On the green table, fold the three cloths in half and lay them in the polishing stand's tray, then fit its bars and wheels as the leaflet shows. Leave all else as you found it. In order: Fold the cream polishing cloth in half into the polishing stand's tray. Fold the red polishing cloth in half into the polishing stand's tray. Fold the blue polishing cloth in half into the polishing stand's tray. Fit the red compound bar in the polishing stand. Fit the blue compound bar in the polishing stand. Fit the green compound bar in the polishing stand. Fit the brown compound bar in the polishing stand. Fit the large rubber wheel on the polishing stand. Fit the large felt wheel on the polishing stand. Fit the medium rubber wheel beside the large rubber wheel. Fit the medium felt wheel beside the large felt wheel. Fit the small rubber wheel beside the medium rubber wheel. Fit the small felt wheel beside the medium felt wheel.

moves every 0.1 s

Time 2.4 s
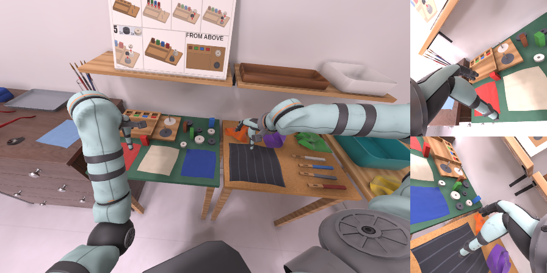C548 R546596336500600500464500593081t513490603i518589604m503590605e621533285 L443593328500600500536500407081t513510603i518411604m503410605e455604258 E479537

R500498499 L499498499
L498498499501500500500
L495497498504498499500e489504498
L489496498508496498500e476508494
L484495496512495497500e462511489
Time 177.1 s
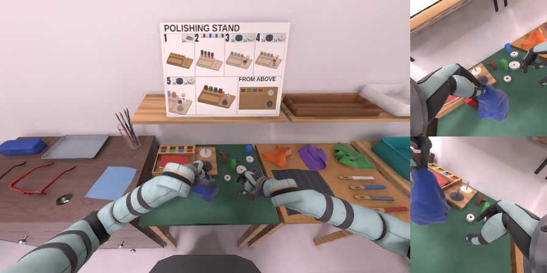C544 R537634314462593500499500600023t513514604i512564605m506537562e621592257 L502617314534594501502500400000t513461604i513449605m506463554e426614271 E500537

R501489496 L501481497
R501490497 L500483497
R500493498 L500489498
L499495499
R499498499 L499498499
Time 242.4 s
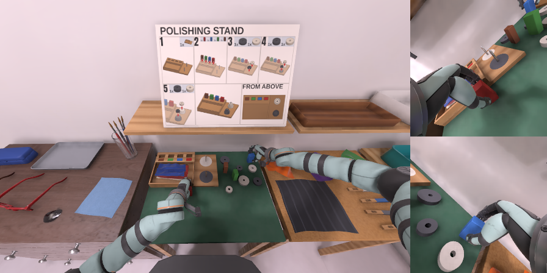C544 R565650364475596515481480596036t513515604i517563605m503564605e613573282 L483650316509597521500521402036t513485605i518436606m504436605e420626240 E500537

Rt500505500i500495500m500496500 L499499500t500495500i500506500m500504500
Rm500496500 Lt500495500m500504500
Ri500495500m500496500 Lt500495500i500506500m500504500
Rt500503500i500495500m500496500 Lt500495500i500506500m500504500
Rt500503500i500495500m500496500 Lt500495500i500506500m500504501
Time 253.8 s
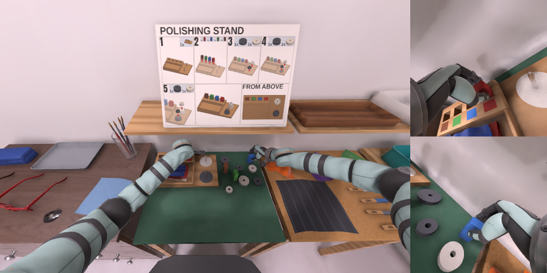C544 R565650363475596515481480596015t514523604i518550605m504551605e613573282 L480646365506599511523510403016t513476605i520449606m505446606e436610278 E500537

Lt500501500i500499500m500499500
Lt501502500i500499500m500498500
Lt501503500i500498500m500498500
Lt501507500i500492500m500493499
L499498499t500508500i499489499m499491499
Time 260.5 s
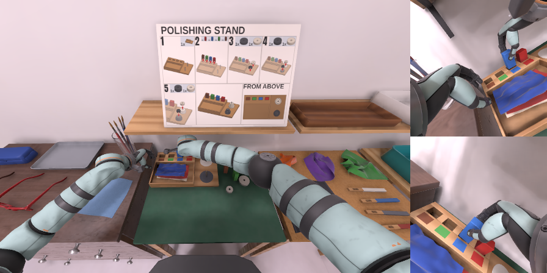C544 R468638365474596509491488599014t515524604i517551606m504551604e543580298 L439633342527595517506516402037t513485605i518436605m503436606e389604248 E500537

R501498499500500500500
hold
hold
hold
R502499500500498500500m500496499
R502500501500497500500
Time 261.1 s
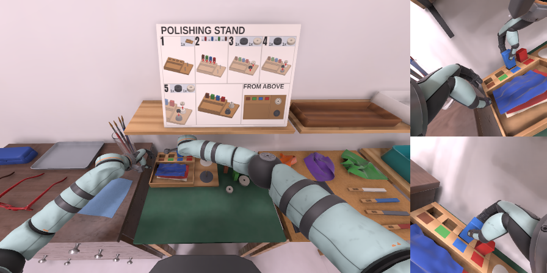C544 R468639365474596509490488599014t514524604i516551606m505551605e543580298 L439633342527595517506516402037t513485605i518436605m503436606e390604248 E500537

R501501500
R501501499500499500500
R501501499
R501501499
R501500498
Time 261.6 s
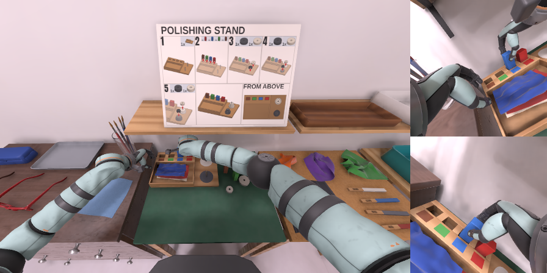C544 R468640366474596508488488599014t514524604i516551606m505551605e542581297 L439633342527595517506516402037t513485605i518436605m503436606e389604248 E500537

R501500498
hold
R501500498
R501501498
R501502499501500499500
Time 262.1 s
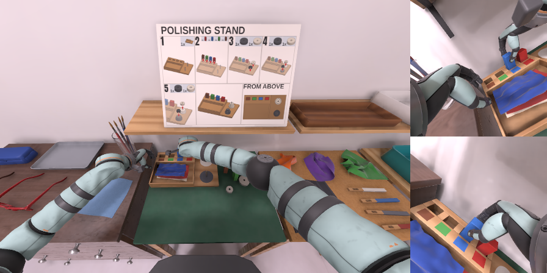C544 R468642365474596508489488599014t514524604i516551606m505551605e541582297 L439633342527595517506516402037t513485605i518436605m503436606e389604248 E500537

R501502499
R501502498t501524491m499495498
R501502498
R501502498
R501502498
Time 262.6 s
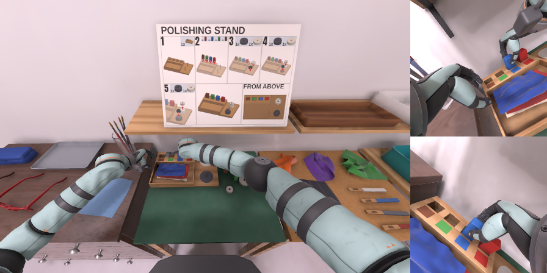C544 R468644365475596509488488599014t513524604i516551606m504551605e540582296 L439633342527595517506516402037t513485605i518436605m503436606e390604248 E500537

R501502498501500499500
R502502498
R502501498500500500500
R501501498
hold
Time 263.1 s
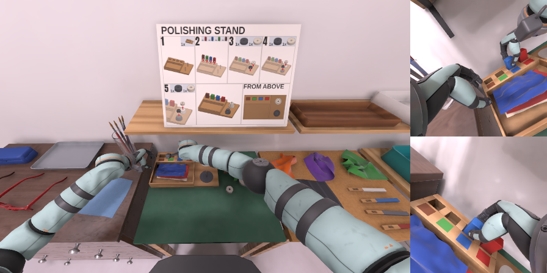C544 R468646365475596510488487598014t513524604i516551606m503551605e539583295 L439633342527595517506516402037t513485605i518436605m503436606e390604248 E500537

hold
R501498499
hold
hold
hold
Rt501520493i501484494
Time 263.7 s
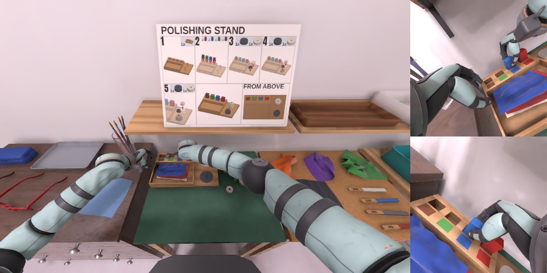C544 R468646366475596509488487598014t513524604i516551606m503551605e538583295 L439633342527595517506516402037t513485605i518436605m503436606e390604248 E500537

Rt500509498i501493498m500498499
Rt500499500i499500500m500501500
Rt500499500i498501500m500501500
Rt500499500i499502500m500502500
Rt500498500i500502500m500502500
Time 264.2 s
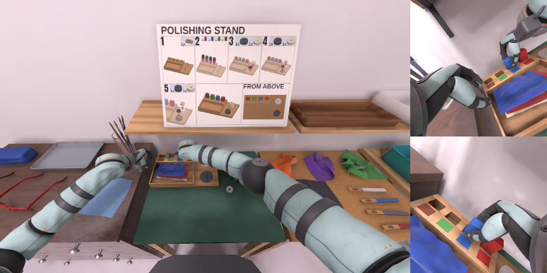C544 R468646366475596510488487598019t513522605i516553606m503553605e538583295 L439633342527595517506516402037t513485605i518436605m503436606e390604248 E500537

Rt500496500i500505500m500505500
Rt500491500i500511499m500510500
Rt500494500i501510499
hold
Ri501502500m500503500
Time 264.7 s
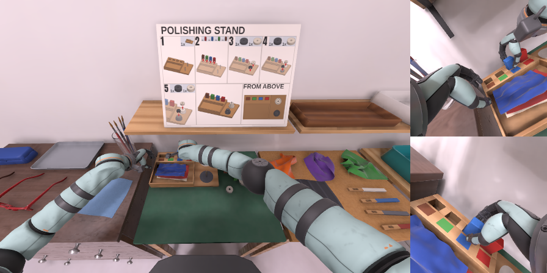C544 R468646366475596510488487598036t512515605i517563605m503563605e538583295 L439633342527595517506516402037t513485605i518436605m503436606e390604248 E500537

hold
Ri501500500
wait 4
R502490498503500500500
R502480496507500500500
R503478493507500500500
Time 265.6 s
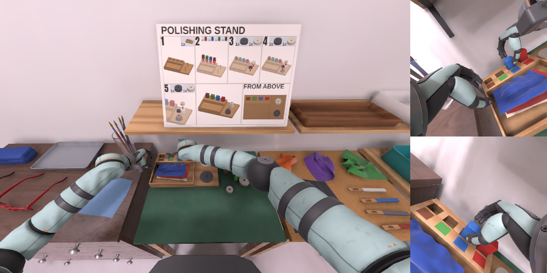C544 R468642365475596514488482598037t512514605i518564605m503564605e542583296 L439633342527595517506516402037t513485605i518436605m503436606e390604248 E500537

R505482488504500501500
R508486479 L503498499
R512489471e528504503 L504498499
R515492470e528504501 L505498498500502501500
R517495473499501500500e525506499 L506498498501504501500
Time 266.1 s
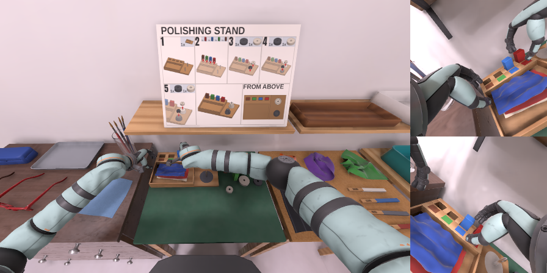C544 R473635354475595518488478597037t512514605i518564605m503564605e557585298 L440633342527595517505516401037t513485605i518436605m503436606e390604248 E500537

R523497477e527506498 L509498497501506502500
R529497481499502500500e531505497 L512499495501507502500
R536497486498502500500e535502496 L515498494501508502500
R541498488498502500500e538500494 L518497493501508503500
R544498490498502501500e541498492 L521497493501508503500
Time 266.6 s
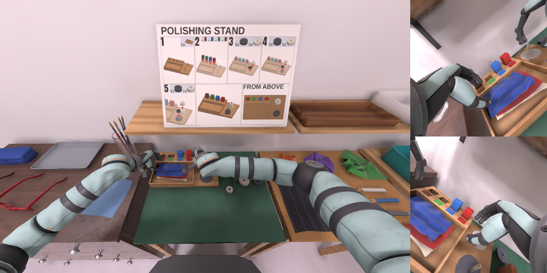C544 R492634344475595517492480598037t512514605i518564605m503564605e575587296 L448633339525596515490518402037t513485605i518436605m503436606e390603250 E500537

R547498491498502500500e542496490 L522498492501508503500
R547499492498502500500e541494488 L523498492501509503500
R545499492498502500500e539492487 L524497492501509503500
R543499490e536491486 L525499493501510502500
R540499489498501499500e533490485 L525499494501513502500
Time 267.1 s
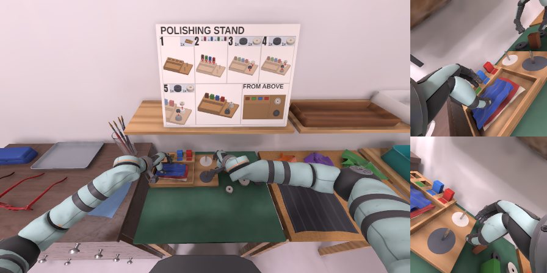C544 R516634340475596515496483598037t512514605i518564605m503564605e597583289 L460633336522597513471519406037t513485605i518436605m503436606e393604254 E500537

R538500488498501498500e529489485 L527498494502515502500
R536500488498501498500 L529499494502515502500
R536500488498501498500 L531499495502516502500
R535499489498501498500 L532499496502516502500
R534499490498500498500 L534499496501515501500
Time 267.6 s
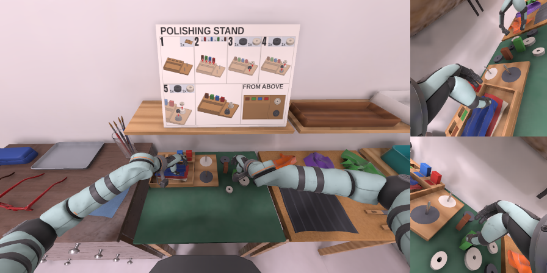C544 R536634334478597512497487599037t512514605i518564605m503564605e613577280 L477633333521597510444521420037t513485605i518436605m503436606e397603263 E500537

R533500490498500498500 L534499496501515502500
R532500490498501498500e518483485 L534499497502516502500
R530500491498501498500 L534499498502516501500
R528500492498500498500 L534499499502515501500
R527500493498500498500 L534499500502514501500
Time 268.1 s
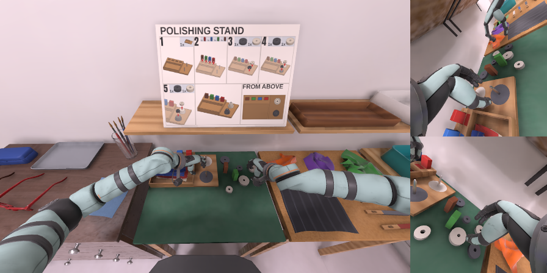C544 R553635329482598509497490599037t512514605i518564605m503564605e624569270 L496634333520598507422521440037t513485605i518436605m503436606e407601275 E500537

R526500494498501499500 L535500501502514500500
R525499494498501499500 L535500502502514500500
R524500494 L535500503502514501500
R522500495499500499500 L535500503502514501500
R520500496498501499500 L534501503501513500500
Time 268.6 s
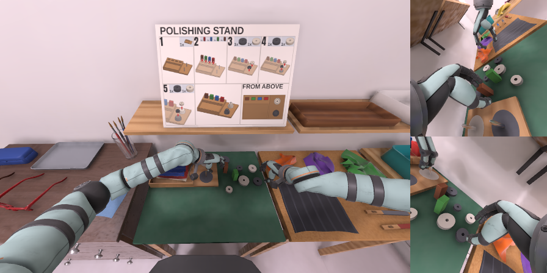C544 R567636327484598507498493600037t512514605i518564605m503564605e629562262 L516635335521598504409521464037t513485605i518436605m503436606e422598286 E500537

R519500495498501499500 L532502503501512500500
R517500495 L530502502502512500500
R515500496499500499500 L528502502502511500500
R512500496498500499500 L526503501501510500500
R511499496498501499500 L524503501501510500500
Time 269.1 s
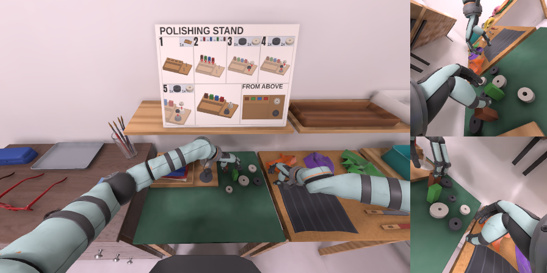C544 R576637325485599503499496600037t512514605i518564605m503564605e631558258 L532638336521598501403521485037t513485605i518436605m503436606e440595291 E500537

R509500497498500499500 L522506500501507500500
R507501497497500499500 L518509499501503500500
R503500498497500500500 L511506499501501500500
hold
hold
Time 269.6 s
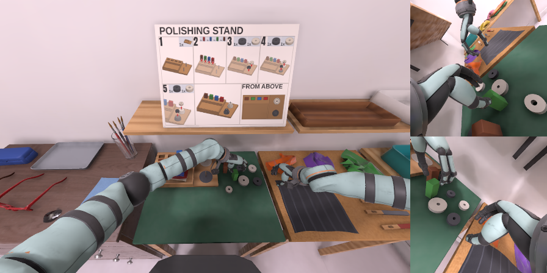C544 R578637324485599500499500600037t512514605i518564605m503564605e632556257 L539641337521598501403521490037t513485605i518436605m503436606e450595291 E500537

hold
hold
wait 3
R498498499 L498498499
R497498499 L497498499
hold
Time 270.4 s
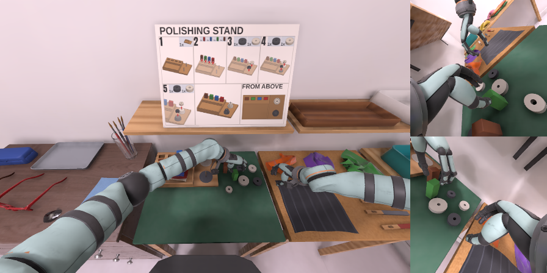C544 R578637324485599500499500600037t512514605i518564605m503564605e632556257 L539641337521598502403521490037t513485605i518436605m503436606e450595291 E500537

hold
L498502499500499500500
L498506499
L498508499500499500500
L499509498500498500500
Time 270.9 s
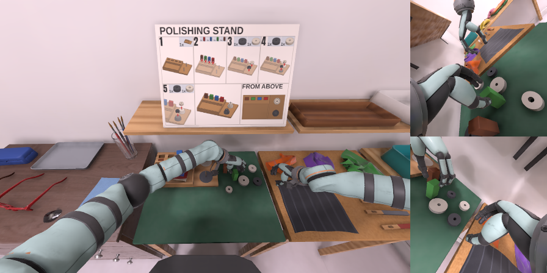C544 R578637324485599500499500600037t512514605i518564605m503564605e632556257 L538643337521598502403521489037t513485605i518436605m503436606e450596290 E500537

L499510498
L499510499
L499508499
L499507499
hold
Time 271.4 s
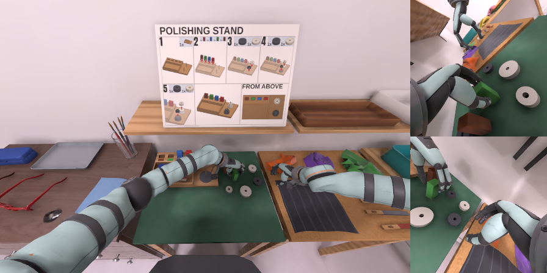C544 R578637324485599500499500600037t512514605i518564605m503564605e632556257 L538650337520598502403521488037t513485605i518436605m503436606e452598289 E500537

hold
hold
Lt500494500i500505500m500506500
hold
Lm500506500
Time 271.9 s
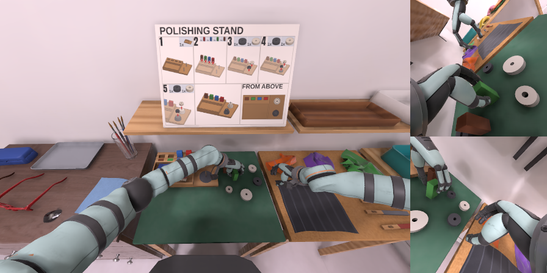C544 R578637324485599500499500600037t512514605i518564605m503564605e632556257 L538650337520598502403520488029t513482605i518440605m504440606e452598288 E500537

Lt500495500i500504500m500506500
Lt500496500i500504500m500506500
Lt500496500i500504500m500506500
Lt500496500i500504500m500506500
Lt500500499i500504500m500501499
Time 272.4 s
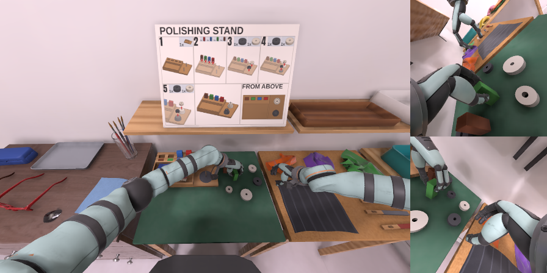C544 R578637324485599500499500600037t512514605i518564605m503564605e632556257 L538650337520598502403520488018t513477605i518445605m503447606e452598288 E500537

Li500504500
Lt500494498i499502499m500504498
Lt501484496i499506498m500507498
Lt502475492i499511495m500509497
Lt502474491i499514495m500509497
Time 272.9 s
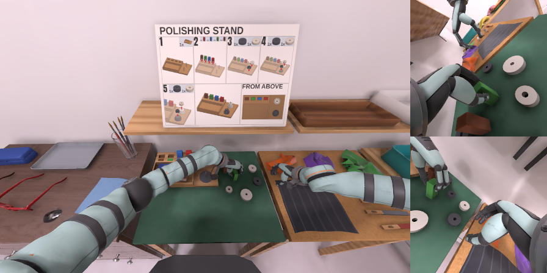C544 R578637324485599500499500600037t512514605i518564605m503564605e632556257 L538650337520598502403520488016t513476604i517447605m503448605e452598288 E500537

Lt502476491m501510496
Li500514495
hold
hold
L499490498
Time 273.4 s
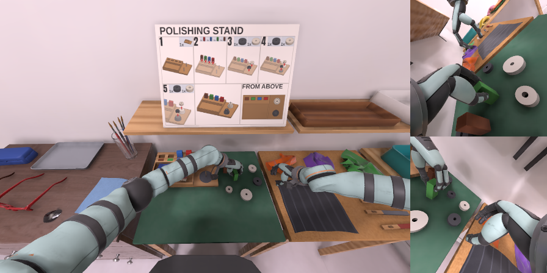C544 R578637324485599500499500600037t512514605i518564605m503564605e632556257 L538650337520598502403520488014t513475604i518447605m504448606e452598289 E500537

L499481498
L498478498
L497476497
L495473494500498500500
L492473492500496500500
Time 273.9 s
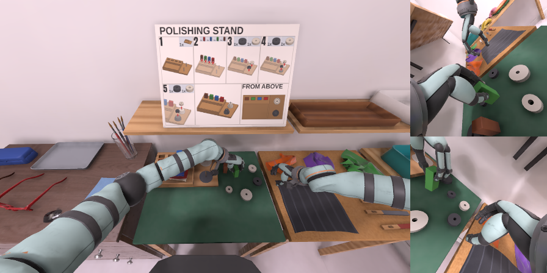C544 R578637324485599500499500600037t512514605i518564605m503564605e632556257 L538640336520598502403520487014t513475604i518447605m504448606e446595291 E500537

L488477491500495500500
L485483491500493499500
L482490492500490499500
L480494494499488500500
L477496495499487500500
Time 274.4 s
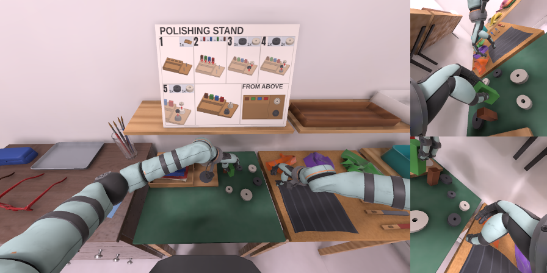C544 R578637324485599500499500600037t512514605i518564605m503564605e632556257 L530631332520598505406521473014t513475604i518447605m504448606e433595291 E500537

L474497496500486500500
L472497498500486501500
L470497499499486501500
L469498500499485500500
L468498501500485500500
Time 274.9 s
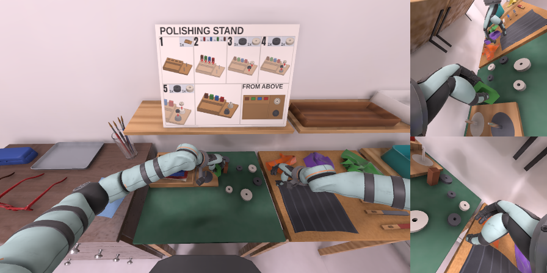C544 R578637324485599500499500600037t512514605i518564605m503564605e632556257 L514630331517598510418520446014t513475604i518447605m504448606e420599284 E500537

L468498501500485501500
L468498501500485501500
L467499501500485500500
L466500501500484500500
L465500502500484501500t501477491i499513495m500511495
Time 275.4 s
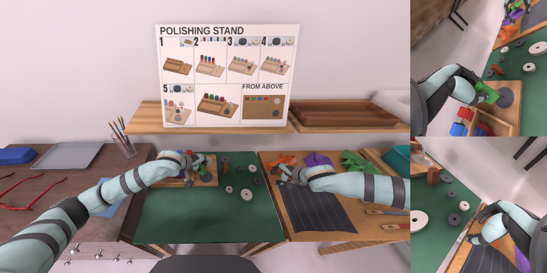C544 R578637324485599500499500600037t512514605i518564605m503564605e632556257 L496630333513598514438519424014t513475604i518447605m504448606e410603275 E500537

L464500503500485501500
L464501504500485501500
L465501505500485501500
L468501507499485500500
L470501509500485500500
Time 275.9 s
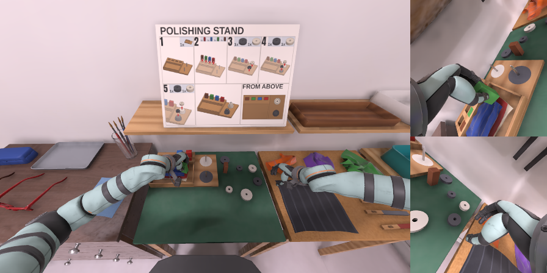C544 R578637324485599500499500600037t512514605i518564605m503564605e632556257 L476631336508598516462518409014t513475604i518447605m504448605e402605267 E500537

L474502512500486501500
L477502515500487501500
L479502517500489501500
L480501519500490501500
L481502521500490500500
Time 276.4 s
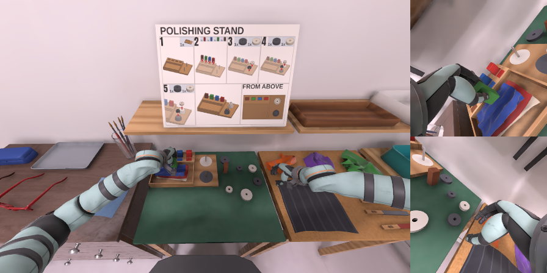C544 R578637324485599500499500600037t512514605i518564605m503564605e632556257 L463633345503599517484517403014t513475604i518447605m504448605e402605266 E500537

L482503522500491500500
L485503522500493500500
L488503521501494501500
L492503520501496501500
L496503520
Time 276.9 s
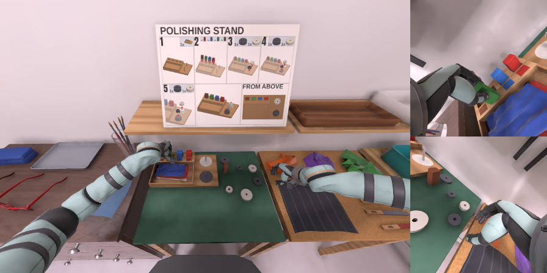C544 R578637324485599500499500600037t512514605i518564605m503564605e632556257 L456636357500599517496517402014t513475604i518447605m504448605e406604271 E500537

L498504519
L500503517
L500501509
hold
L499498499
